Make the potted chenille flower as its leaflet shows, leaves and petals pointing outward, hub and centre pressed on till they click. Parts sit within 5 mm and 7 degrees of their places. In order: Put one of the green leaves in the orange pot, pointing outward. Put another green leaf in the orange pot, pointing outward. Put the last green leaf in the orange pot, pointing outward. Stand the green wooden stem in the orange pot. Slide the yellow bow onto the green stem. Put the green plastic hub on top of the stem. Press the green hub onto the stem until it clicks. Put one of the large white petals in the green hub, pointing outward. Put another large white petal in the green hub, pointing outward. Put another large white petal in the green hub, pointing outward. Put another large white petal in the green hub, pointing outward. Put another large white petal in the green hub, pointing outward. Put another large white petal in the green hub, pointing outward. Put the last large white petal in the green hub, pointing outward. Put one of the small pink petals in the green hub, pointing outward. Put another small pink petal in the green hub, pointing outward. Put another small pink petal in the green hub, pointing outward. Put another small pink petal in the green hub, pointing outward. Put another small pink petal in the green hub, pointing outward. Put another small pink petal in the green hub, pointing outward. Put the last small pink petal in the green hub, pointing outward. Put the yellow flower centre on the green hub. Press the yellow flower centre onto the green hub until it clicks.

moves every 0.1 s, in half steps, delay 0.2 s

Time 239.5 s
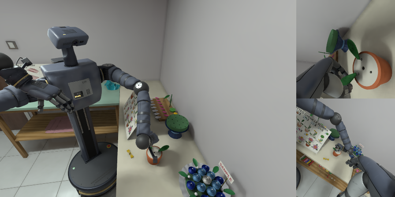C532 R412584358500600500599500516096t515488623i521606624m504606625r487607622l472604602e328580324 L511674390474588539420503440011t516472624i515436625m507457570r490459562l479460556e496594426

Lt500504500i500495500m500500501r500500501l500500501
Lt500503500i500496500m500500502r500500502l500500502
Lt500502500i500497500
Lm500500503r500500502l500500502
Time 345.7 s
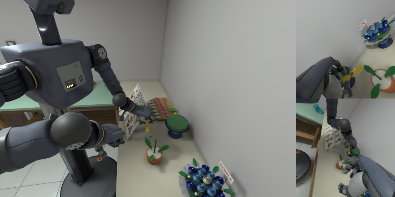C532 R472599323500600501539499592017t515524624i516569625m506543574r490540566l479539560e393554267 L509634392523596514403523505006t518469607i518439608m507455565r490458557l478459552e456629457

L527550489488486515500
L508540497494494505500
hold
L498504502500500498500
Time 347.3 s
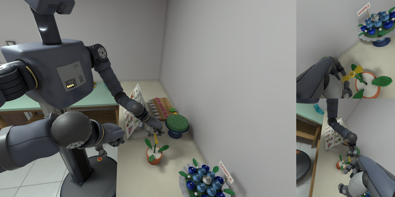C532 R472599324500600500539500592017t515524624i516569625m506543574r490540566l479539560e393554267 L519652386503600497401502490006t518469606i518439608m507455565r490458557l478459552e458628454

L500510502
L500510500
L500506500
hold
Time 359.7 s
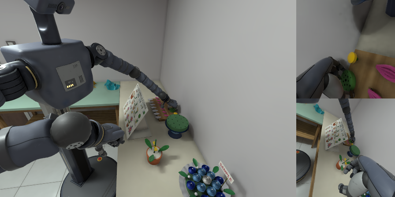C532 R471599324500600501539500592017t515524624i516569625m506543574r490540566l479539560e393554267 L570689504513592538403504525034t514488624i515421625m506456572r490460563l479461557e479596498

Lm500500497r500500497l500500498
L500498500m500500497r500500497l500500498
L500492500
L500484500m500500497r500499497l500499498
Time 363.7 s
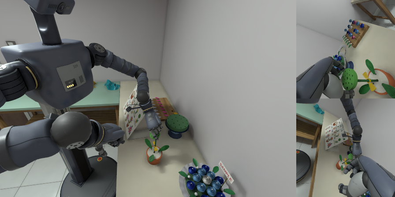C532 R472599324500600501539500592017t515524624i516569625m506543574r490540566l479539560e393554267 L519640380541591503486503599033t515486624i515421625m506455563r490457556l478458551e492592482

L510506503499496508500
L519514504497494514500
L517518504497496510500
L508518503499498506500
L502514502
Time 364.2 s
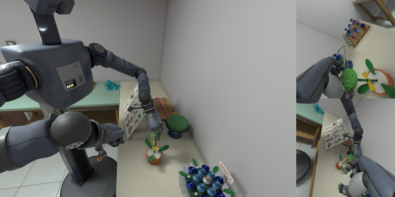C532 R471599324500600501539499592017t515524624i516569625m506543574r490540566l479539560e393554267 L521641380536593503484503599033t515486624i515421625m506455563r490457556l478458551e492592482

L498510500
L498510500
L500512500e502498498
L500512500
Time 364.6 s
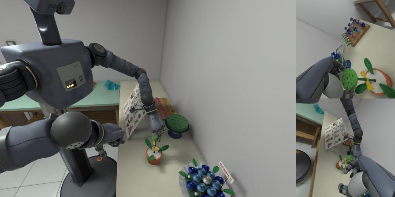C532 R472599324500600501539500592017t515524624i516569625m506543574r490540566l479539560e393554267 L522644380533594503483503598033t515486624i515421625m506455563r490457556l478458551e492593482

L500508500
hold
hold
L500500500
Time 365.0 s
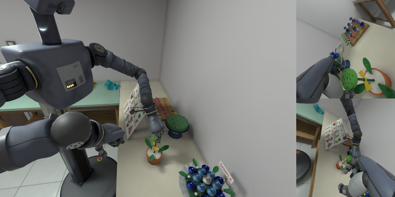C532 R472599324500600501539500592017t515524624i516569625m506543574r490540566l479539560e393554267 L522647380533594503483503598033t515486624i515421625m506455563r490457556l478458551e492593481

hold
Lt501484498i502516498
Lt500495500i501506500
Lt500501500i500499500
Lt500502500i499498500
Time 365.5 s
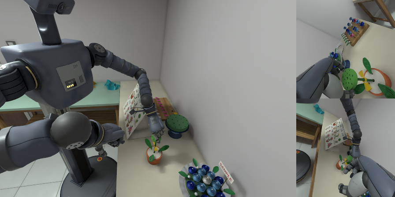C532 R472599324500600501539500592017t515524624i516569625m506543574r490540566l479539560e393554267 L522647380533594503483503598033t515486624i515421625m506455563r490457556l478458551e492593481

Lt500503500i499497500
Lt500504500i500496500
Lt500509500i500491500m500501505r500502504l500502504
Lm500502507l500501503
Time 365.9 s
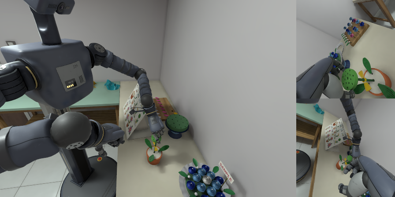C532 R472599324500600501539500592017t515524624i516569625m506543574r490540566l479539560e393554267 L522647380533594503483503598038t514489624i514418625m506455563r490457556l478458551e492593481

Lm500501509r500502507l501502506
Lt501501500m500500506r500500504l501500503
L500498500m500499504r500500504l500500503
L498488500498500502500l500500502
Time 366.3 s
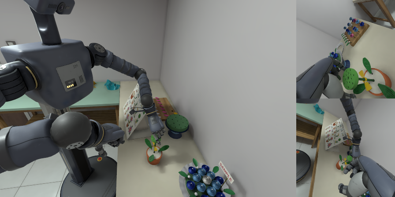C532 R472599324500600501539500592017t515524624i516569625m506543574r490540566l479539560e393554267 L522647380533594503483503598049t514497624i514410625m506457571r490459561l478460556e492593481

L496476500495502507500m500500502r500500502
L496468504489504515500r500500502
L496468504484506522500l501500501
L499474506483506526500r500501501
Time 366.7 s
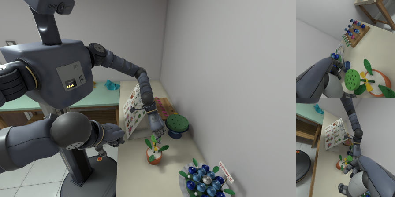C532 R472599324500600501539499592017t515524624i516569625m506543574r490540566l479539560e393554267 L521644380530596500484505598049t515497624i514410625m506457574r490459564l478460558e492592482

L503480506481504528500
L505486506483502526500l500501501
L502492504486502522500
L502496502491502513500
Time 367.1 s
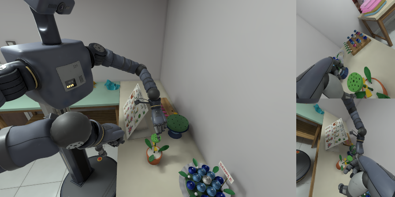C532 R472599324500600501539500592017t515524624i516569625m506543574r490540566l479539560e393554267 L521638381511598486485515598049t515497624i515410625m506457574r490460566l479460559e492587487

hold
hold
hold
Lt505498501i501496500m500500501
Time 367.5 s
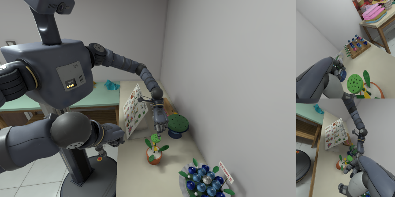C532 R472599324500600501539500592017t515524624i516569625m506543574r490540566l479539560e393554267 L521638381503598481485519597049t515497624i515410625m506457574r490460566l478461560e492586489

Lt531480500i502485497m499501515r500501505l501500501
Lt553454487i506466487m497471545r499491535l500500514
Lt550431468i509455475m497419544r494449554l492477541
Lt518423454i509468480m499398514r493405532l483436537
Lt488440461i506484487m501423486r494405496l481422513
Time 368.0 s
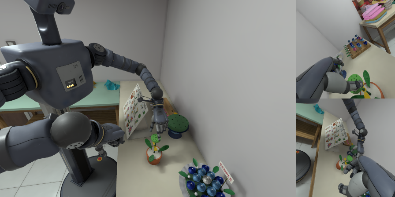C532 R472599324500600501539500592017t515524624i516569625m506543574r490540566l479539560e393554267 L521638381503598481485519597040t546479624i517393622m505456595r490462576l479462563e492586489

Lt480467478i503492492l488443489
Lt490491495i500499499m500492494l497483491
Lt497505505i494520517m499519512r500504503l500496496
Lt495520512i491554529m499568515r502544521l501515508
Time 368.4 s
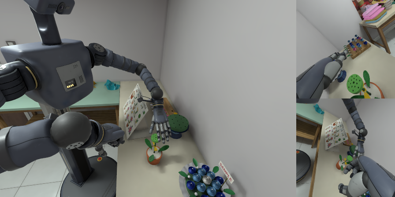C532 R472599324500600501539500592017t515524624i516569625m506543574r490540566l479539560e393554267 L521638381503598481485519597028t559399576i526358599m504353608r483358601l461385593e492586488

Lt484533511i492581523m501597483r505589504l510555506
Lt472543502i497567509m503578455r507590466l516574478
Lt471537495i501544497m502536454r506556450l514556462
Lt479526494i501517496l509521463
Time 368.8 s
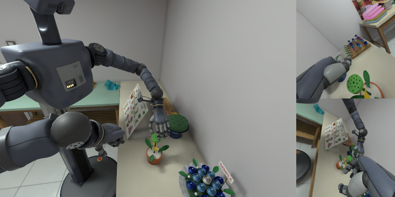C532 R472599324500600501539500592017t515524624i516569625m506543574r490540566l479539560e393554267 L521638381503598481485519597000t547422588i516423629m505439611r486426616l467423603e492586489

Lt490512495i500507498m500501492l503502483
Lt496503496r500500494l501500493
L498506500t498502498i500502499m500500499
L496520502i500501500r500500497
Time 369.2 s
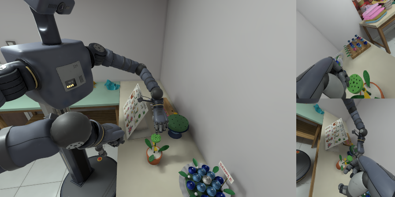C532 R472599324500600501539500592017t515524624i516569625m506543574r490540566l479539560e393554267 L521638381503598481485519597000t523454581i517451625m506457575r490460570l477461561e492586489

L496526502
L498524502i500501500r500500499
L500516502i500501500
L500508502
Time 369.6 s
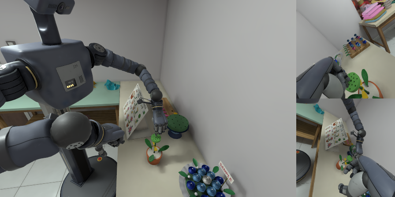C532 R472599324500600501539500592017t515524624i516569625m506543574r490540566l479539560e393554267 L520641381503598481485519597000t521455580i517452625m506457574r490460567l478461560e491587488

hold
Li500499500
hold
L500504500
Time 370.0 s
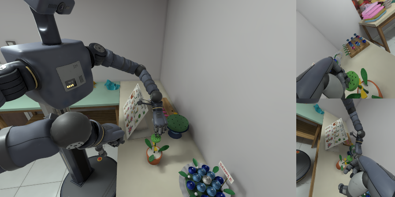C532 R472599324500600501539500592017t515524624i516569625m506543574r490540566l479539560e393554267 L520643382503598481485519597000t521456580i517453624m506457574r490460566l478461560e491588488

L500510500
L498512500i500498501
L498512500
L500514500
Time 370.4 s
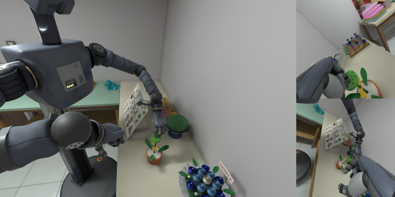C532 R472599324500600501539500592017t515524624i516569625m506543574r490540566l479539560e393554267 L520644382503598481485519597000t521456580i518455624m506457574r490460566l478461560e491589488

L500516502i499497501
hold
hold
hold
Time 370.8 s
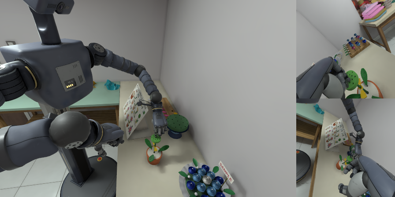C532 R471599324500600500539499592017t515524624i516569625m506543574r490540566l479539560e393554267 L520644381503598480485520597000t521456580i517453624m506457574r490460566l478461560e491589488

hold
L498520502
L498524502
L500526504
L500528504
hold
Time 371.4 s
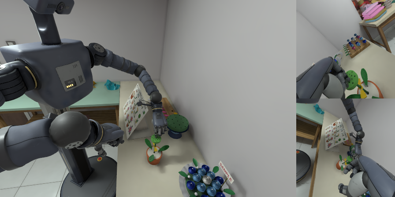C532 R471599324500600500539499592017t515524624i516569625m506543574r490540566l479539560e393554267 L520644381504598480485521597000t521456580i517452625m506456574r490460566l478461560e491589488

hold
L499530506
L499534506
L498538504
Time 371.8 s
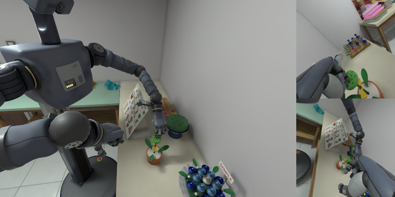C532 R471598324500600500539499592017t515524624i516569625m506543574r490540566l479539560e393554267 L520644381504598479485521597000t521456580i517452625m506456574r490460566l478461560e491589488

L498540504
L499542506
hold
L497542506506500503500
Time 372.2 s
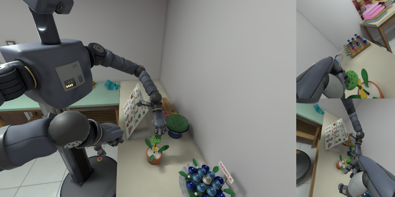C532 R471598324500600500539499592017t515524624i516569625m506543574r490540566l479539560e393554267 L520645381504598479485522596000t521456580i517452624m506456574r490460566l478461560e491590488

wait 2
L497538508
L497536508
L499532506
L499528506
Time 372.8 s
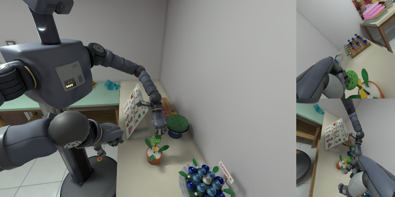C532 R471598324500600500539499592017t515524624i516569625m506543574r490540566l479539560e393554267 L520645381505598479485522596000t521456580i517452625m506456574r490460566l478461560e490590488

L499526506
L498522504
L498516504
L498508504
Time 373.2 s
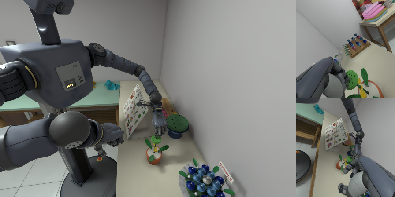C532 R471598324500600500539499592017t515524624i516569625m506543574r490540566l479539560e393554267 L520645381504598479485521597000t521456580i517451625m506456574r490460566l478461560e490590488

L500496504
L500484502
L500484500
L500492500i500501500
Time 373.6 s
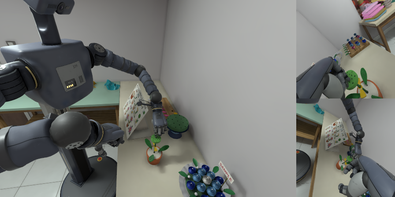C532 R471599324500600501539500592017t515524624i516569625m506543574r490540566l479539560e393554267 L520644382503598481485519597000t521456580i517451625m506456574r490460566l478461560e491589488

hold
hold
hold
Lt500500508i499491502
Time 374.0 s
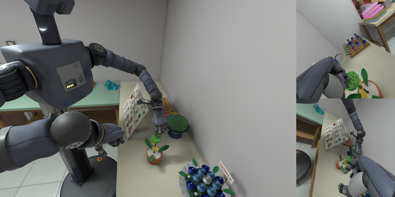C532 R471598324500600501539500592017t515524624i516569625m506543574r490540566l479539560e393554267 L520642382503598481485519597000t521456580i517452625m506456574r490460566l478461560e491588489

Lt498508529i498473504
Lt496533543i498454502
Lt495551534i499453497l501500500
Lt496546515i500468495
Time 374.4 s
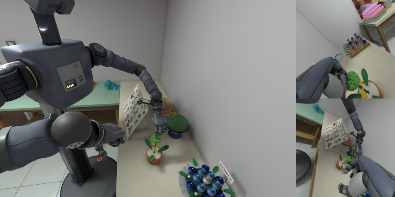C532 R472599324500600501539500592017t515524624i516569625m506543574r490540566l479539560e393554267 L520642382503598481485519597000t520458599i516435628m506456574r490460566l478461560e491588489

Lt498528500
Lt499512498
hold
L500498502502498500500t500493501i500504501
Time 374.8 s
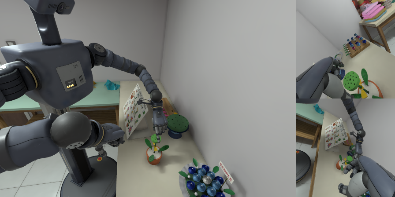C532 R472599324500600501539500592017t515524624i516569625m506543574r490540566l479539560e393554267 L520642382503598481485519597069t515509624i515395624m506456574r490460566l479461560e491588489

L503488514508490503500t500487502i500511502
L509476529517478506500t500486501i500512501
L515464549523466510500i500513500
L520456562526456513500t500495500i500511500
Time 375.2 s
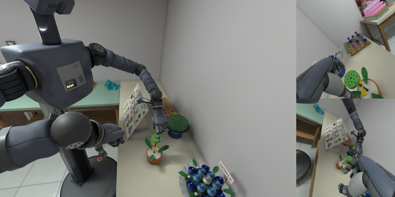C532 R472599324500600501539500592017t515524624i516569625m506543574r490540566l479539560e393554267 L520641383503599484481516597063t515506624i515400625m506456574r490460566l479461560e491587489

L527454572520448516500i500512500
L532458577513446513500t500498498i500512500
L532468581505444508500t500492499i500512500
L534474581498442502500t500490500i500505500
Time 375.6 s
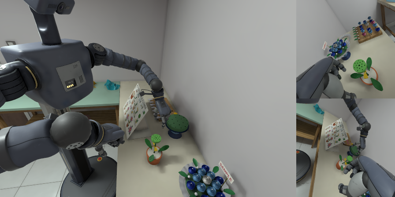C532 R471599324500600501539499592017t515524624i516569625m506543574r490540566l479539560e393554267 L526631398494600501447497584044t515496625i515418625m506456574r490460566l479461560e491581494

L531482581496440500500t500489500i500504500
L526488578496438496500t500489500e472476541
L524494576499438494500t500497500i500507499m500500499
L520498574501438494500t500499500i500501500m501500500
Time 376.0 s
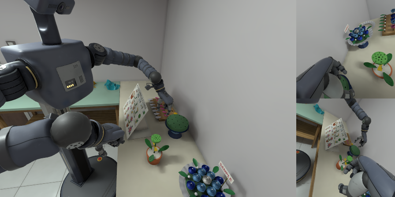C532 R472599324500600501539499592017t515524624i516569625m506543574r490540566l479539560e393554267 L533626416493600496415496553029t515485625i515426625m506457574r490460566l479461560e485576505

L516502573501438494500t500498500i500503500m501500500
L513506571503438494500t501489498i501509498m500500498r500500498l500499498
L509508565503438494500t500497500i500502500m499500500r499500500l500499500
L500510558505438491500i499496500r500500501
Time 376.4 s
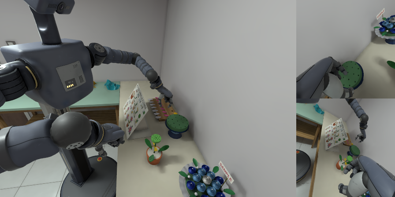C532 R472599324500600501539499592017t515524624i516569625m506543574r490540566l479539560e393554267 L536626430499600495401500515024t515482625i515429625m507457574r490460566l479461560e480573511

L491512551507438489500i499493501r500500501
L484512544507438487500m500500501
L475514535509438485500e515530472
L470516525512442485500e520536464
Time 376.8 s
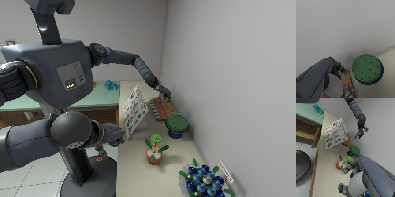C532 R472599324500600501539500592017t515524624i516569625m506543574r490540566l479539560e393554267 L537628445509600500407509463021t515478625i515428625m506457574r490460566l478460559e479575512

L478516516511456489500
L485516510508470495500
L489516509506476497500
L489516507504478500500e516502480
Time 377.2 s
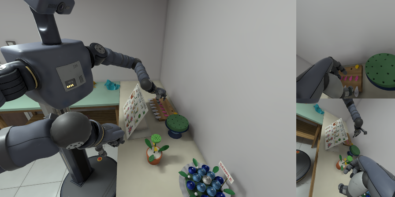C532 R471599324500600501539500592017t515524624i516569625m506543574r490540566l479539560e393554267 L533631451517598511427520434021t515479625i515428625m506457574r490460566l478460559e482582506

L488514505504478500500e534464480
L492526519504466500500e544448475
L494548535502450502500e537462472
L499566546499444506500e522488476
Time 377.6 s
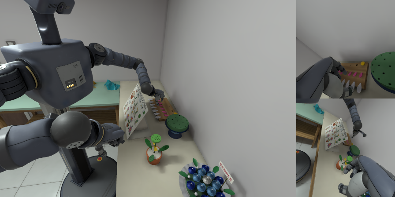C532 R471598324500600500539500592017t515524624i516569625m506543574r490540566l479539560e393554267 L530634453516597518443524421021t515479625i515428625m506457574r490460566l478460559e486581501

L505574550495444509500e508508483
L510580555489444511500
L514584555485448512500
L516584555483452508500
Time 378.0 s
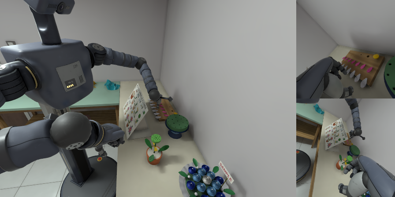C532 R472599323500600501539499592017t515524624i516569625m506543574r490540566l479539560e393554267 L530647462505598521474521406021t515479625i515428625m506457574r490460566l478460559e491577496

L518584554481454506500
L515578545484464504500
L509570527490478501500
L501548514494490501500
